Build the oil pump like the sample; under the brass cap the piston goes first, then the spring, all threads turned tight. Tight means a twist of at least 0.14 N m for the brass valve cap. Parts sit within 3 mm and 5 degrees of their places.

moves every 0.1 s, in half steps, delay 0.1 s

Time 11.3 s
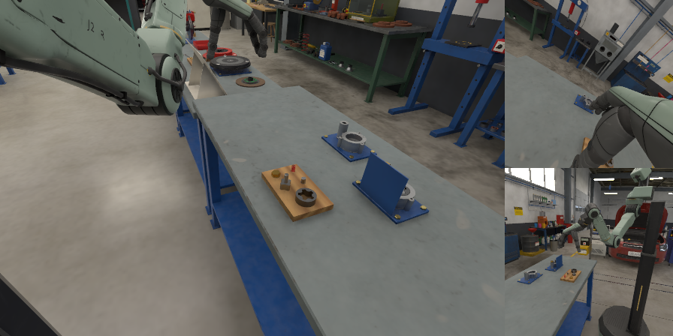C537 R488547444503600505597496525115t519487648i527625649m505626650r484626645e456542361

hold
Rm500498500
Ri497500500m500477498r500488501
Ri495500500m501448482r500451492
Ri493500499m502435455r502430465
Rm502453449r503439438
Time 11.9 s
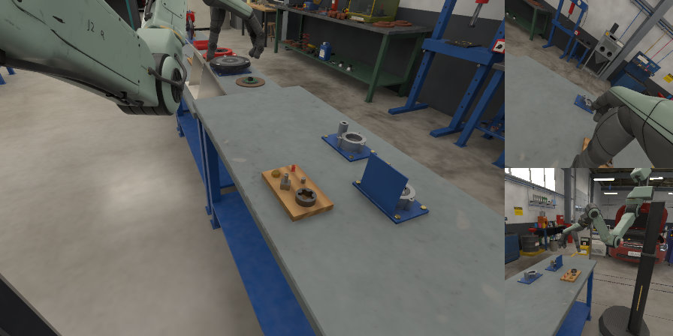C537 R488547444503600505597496525092t519487648i522624649m506573631r483577636e456542361

Rm502479463r504471444
Rm501495485
Rm501498492
Ri500501500m500500495
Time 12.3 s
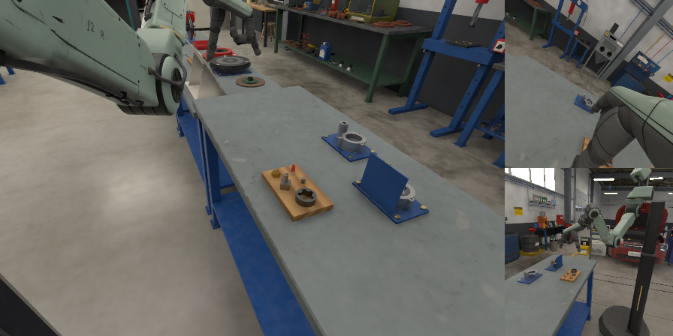C537 R488547444503600505597496525081t520487647i520621650m508552594r487548581e456542361

R509500492t500503501i500497500m500500496r500500499
R526502482502500499500t500507501i500496500
R547504469504502500500t500510501i500495500
R564504456506502499500t500506500i500496500
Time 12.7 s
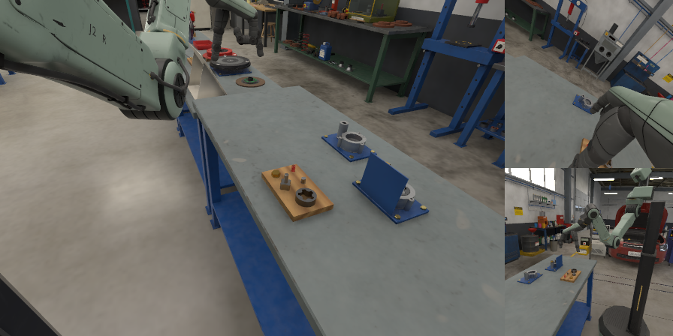C537 R494547441503600506597496525071t520494649i520616650m508553590r487548580e459545358

R577506446508502498500t500504500
R583506440508504498500t500503501i500496501
R584506435507504496500t500510501i500489501m500500497r500501497
R583508433507504493500t500502500i500498500m500500499r499500500
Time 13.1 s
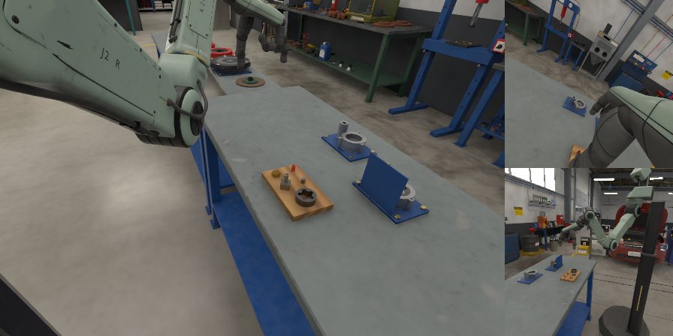C537 R512549428505599512597492522062t520500649i520610651m508553589r487548579e468554349

R579508430509504492500t500506500i500495500m500500498r500500499
R577508427509504492500t499496499i499507499m500500502r500500502
R575508424509504492500t500497499r500500501
R571508421510504489500
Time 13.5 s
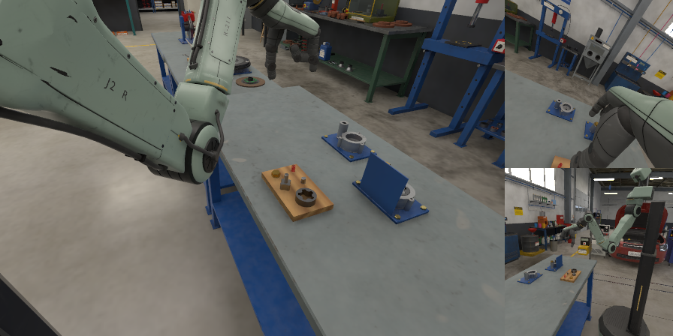C537 R527550414510598519597486519060t519502649i520610650m508552589r487549579e473561340

R568508419509504488500t500498500
R566508415507504489500
R563508415507506489500
R559508412506506487500
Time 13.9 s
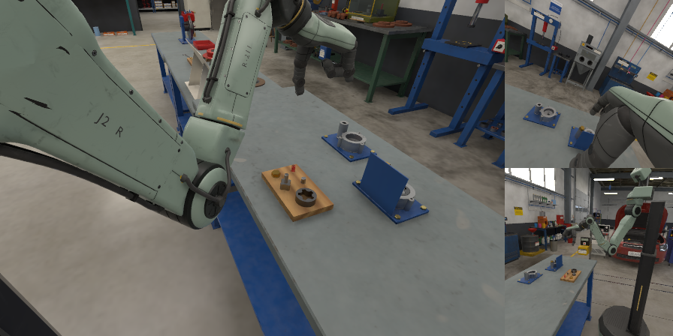C537 R545552394520595525596476514065t519499649i519613650m508553590r486548580e478571322

R555508410504504488500
R552506409503504489500
R550506409501506490500
R546506406498506492500
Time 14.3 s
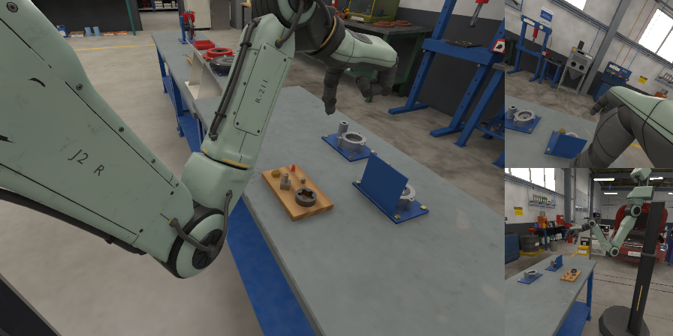C537 R557553374529592527594467511065t519499649i519613650m508553590r486548580e477577307

R542506404496506493500
R539504403494506494500
R534504402492506495500
R531502401492506495500
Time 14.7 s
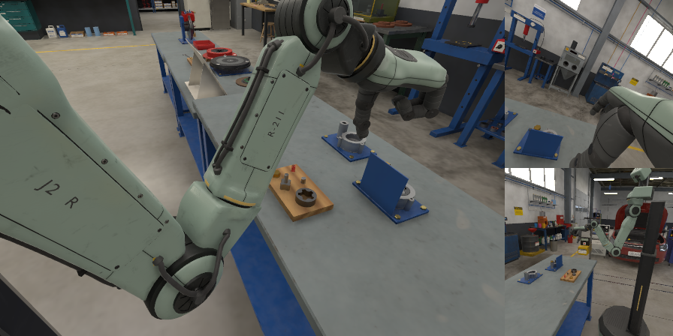C537 R566554352534591522593464508065t519499649i519613650m508553590r486548580e476580297

R528500401492506495500
R523502399492506495500
R519500397492506495500
R514500396492506498500
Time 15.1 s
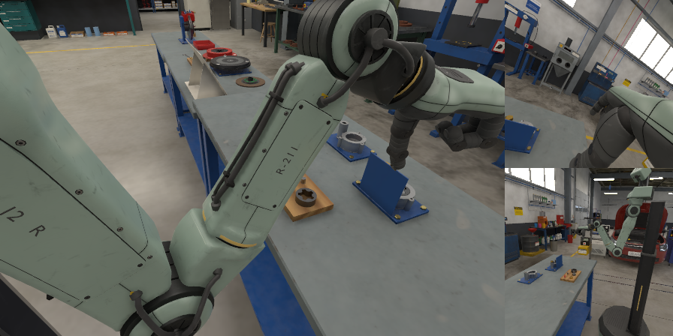C537 R571554329537591516592461507065t519499649i519613650m508553590r486548580e474581289

R510500398492506498500
R507500404492506498500
R504500415492506498500
R503500428493506497500
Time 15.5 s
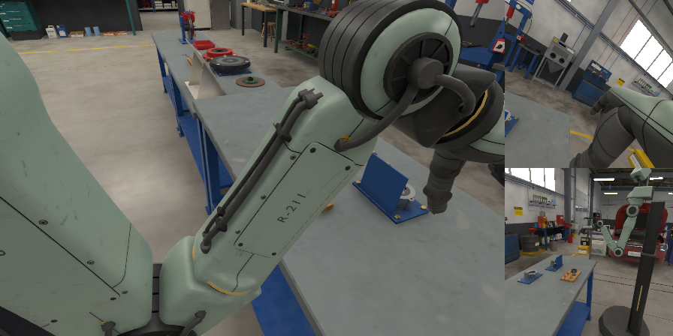C537 R573554307539591510592460505065t519499649i519613650m508553590r486548580e472582283

R502500442495504499500
R501500460
R502500476497502499500
hold
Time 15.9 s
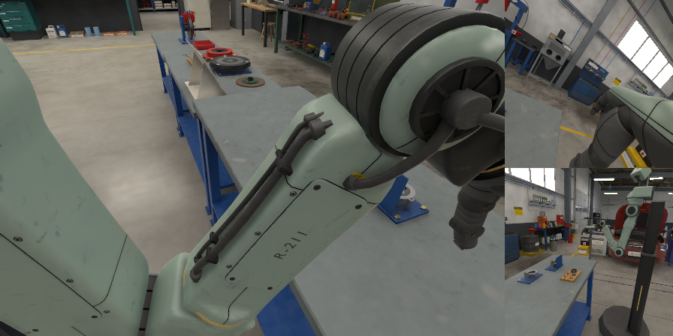C537 R574554297540591507591460505065t519499649i519613650m508553590r486548580e471582281

hold
hold
hold
hold
B500500502
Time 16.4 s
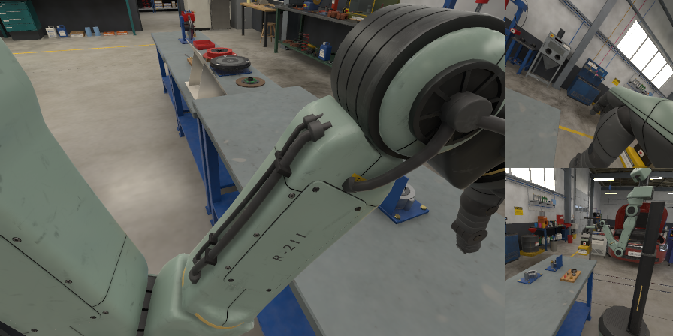C537 R574554297540591506591459504065t519499649i519613650m508553590r486548580e471582281

B500500507
B500500512
B500500516
B500500520
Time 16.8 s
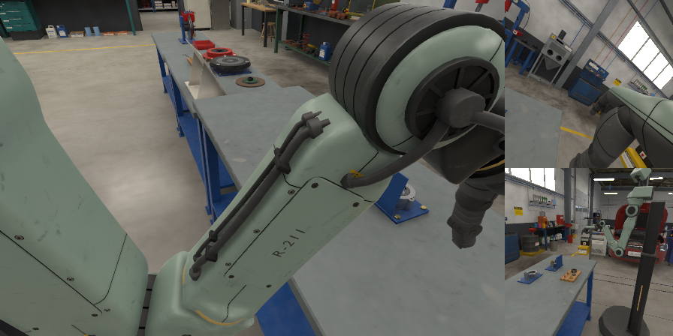C537 R573554299540591507591459506065t519499649i519613650m508553590r486548580e471582281

B500500524
B500500528
B500500531
R499500503 B500500535
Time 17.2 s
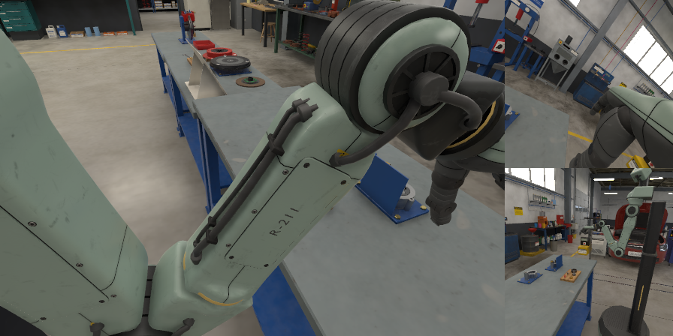C537 R571554311539591510590459514065t519499649i519613650m508553590r486548580e470582285

B500500539
B500500543
B500500546
B500500549
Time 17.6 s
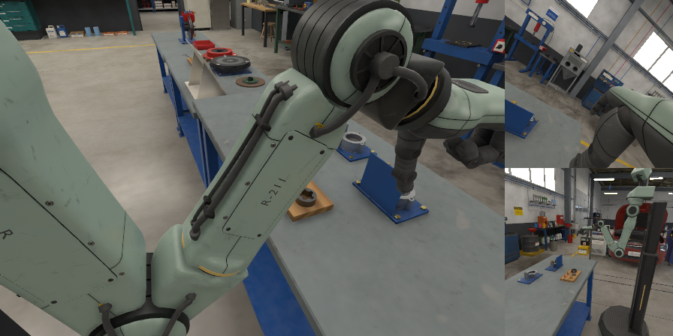C537 R565554328538591515588459525065t519499649i519613650m508553590r486548580e469582290

B500500552
B500500555
B500500558
B500500560
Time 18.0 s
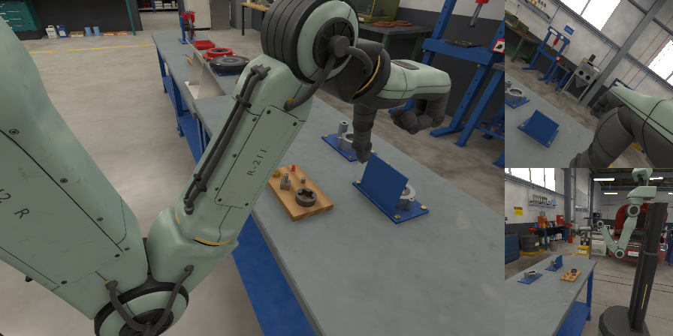C537 R555554349535591521583459539065t519499649i519613650m508553590r486548580e466582295

B500500562
B500500564
B500500566
B500500567
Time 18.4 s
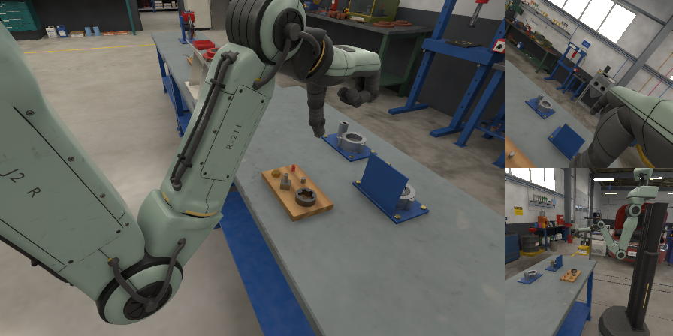C537 R538554371530591528573459555065t519499649i519613650m508553590r486548580e461582301

B500500568
B500500569
B500500569
B500500570
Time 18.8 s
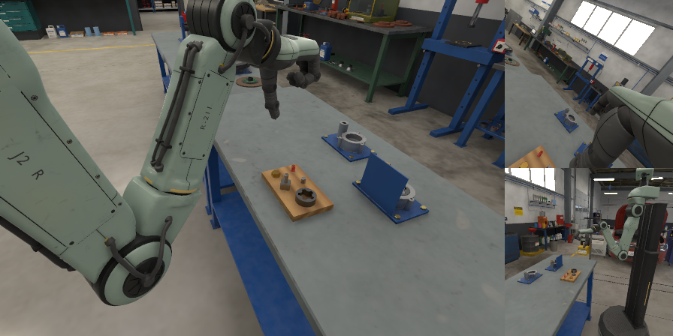C537 R515554391523591533560459569065t519499649i519613650m508553590r486548580e455582306

B500500570
B500500570
B500500569
B500500568
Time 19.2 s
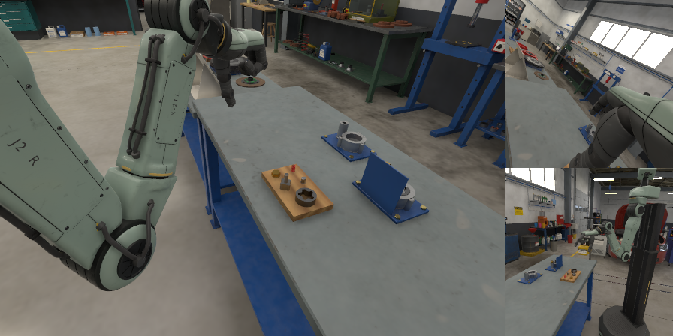C537 R488554406516591538544459580065t519499649i519613650m508553590r486548580e448582310

B500500567
B500500566
B500500565
B500500563
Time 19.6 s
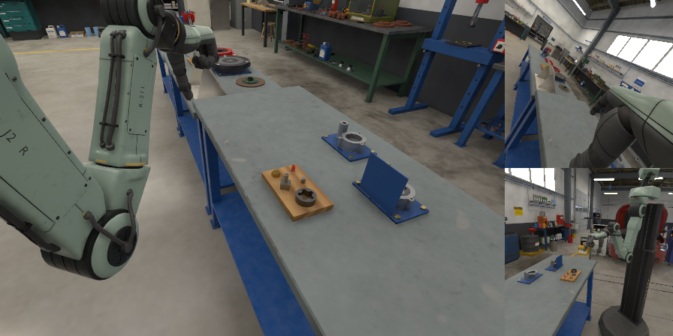C537 R460554415508591540526459588065t519499649i519613650m508553590r486548580e440582312

B500500561
B500500558
B500500556
B500500553
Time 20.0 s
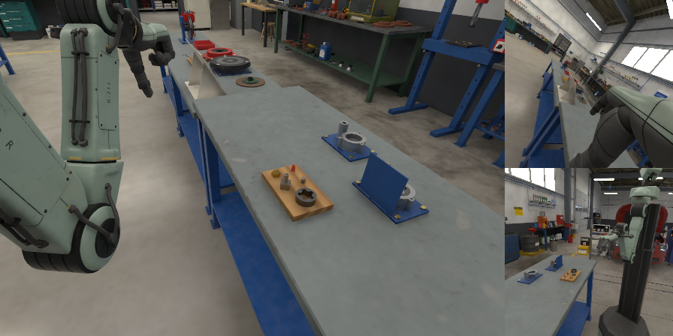C537 R433554417500591541509459591065t519499649i519613650m508553590r486548580e433582313

B500500551
B500500547
B500500544
B500500541
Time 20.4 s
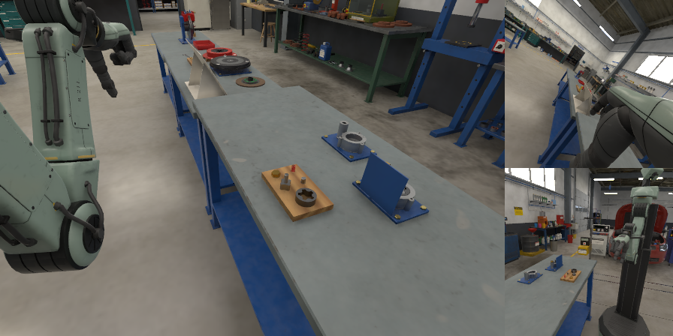C537 R412554415494591540495459591065t519499649i519613650m508553590r486548580e428582313

B500500537
B500500533
B500500529
B500500526
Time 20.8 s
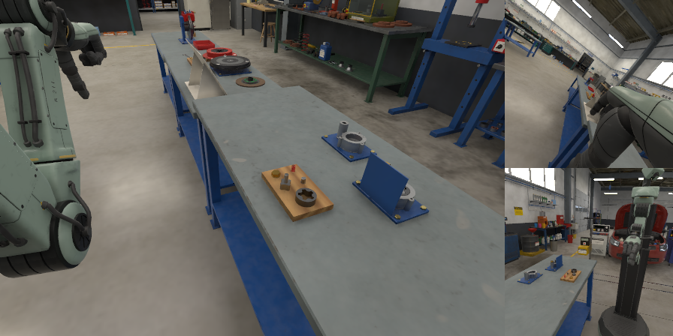C537 R396554412489591539485459590065t519499649i519613650m508553590r486548580e424582312

B500500521
B500500517
R503500501 B500500513
B500500509
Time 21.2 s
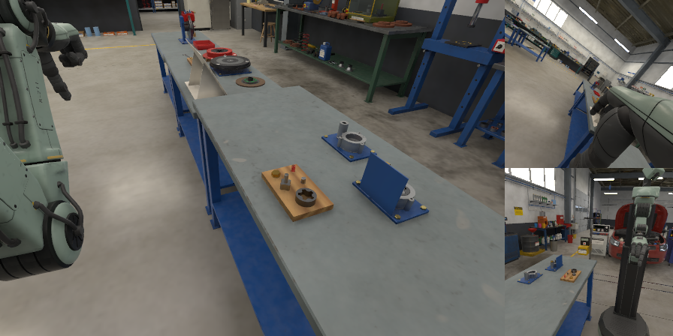C537 R388554409487591539480459589065t519499649i519613650m508553590r486548580e422582311

hold
B502500501
B508500500
B516500500
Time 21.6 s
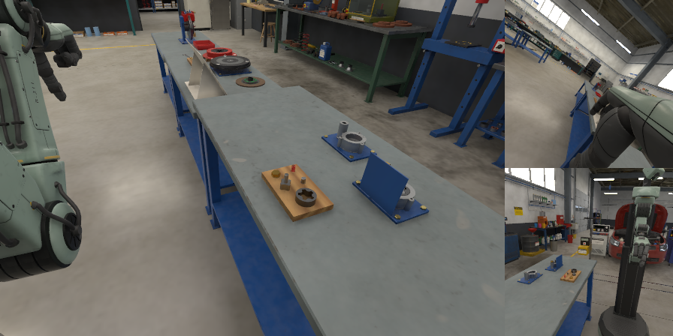C537 R386554409486591539478459589065t519499649i519613650m508553590r486548580e421582312

B524500499
B531500499
B538500500
B544500500
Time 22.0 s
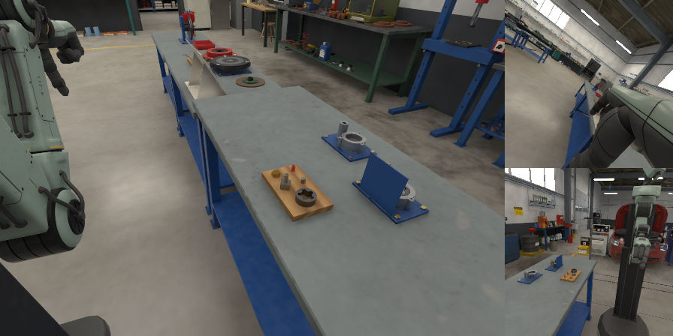C537 R383554420486591539479459589065t519499649i519613650m508553590r486548580e417582325

B550500500
B554500500
B557500500
B559500500
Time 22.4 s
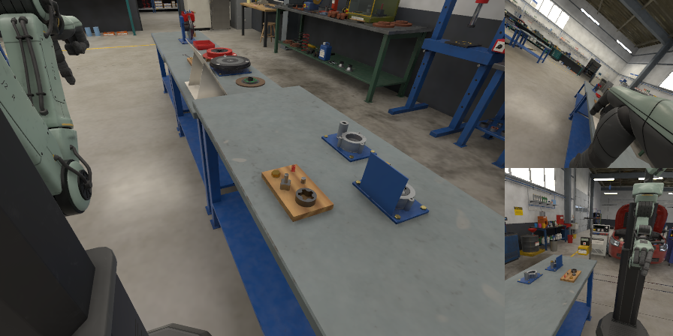C537 R376554439486591539479459589065t519499649i519613650m508553590r486548580e411582341

B561500500
B561500500
B561500500
B559500500
